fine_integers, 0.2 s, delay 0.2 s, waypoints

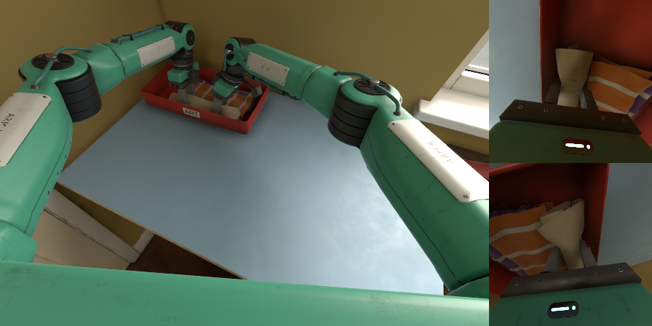R 731 136 38, -6 37 -93, -93 32 19, 37. L 766 247 32, -20 1 -98, 93 -32 -19, 37. Base. Head 4 54. Camera 130 6 575, 58 4 -81, 7 -100 0
73056,13611,3793,-16622,24136,5163,3711,76642,24675,3151,-24435,-17504,2330,3655,0,0,0,713,9424

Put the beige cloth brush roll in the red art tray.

73058,13658,3757,-16706,24199,5142,3710,76806,24618,3205,-24382,-17463,2346,3654,-37,14,5,715,9424
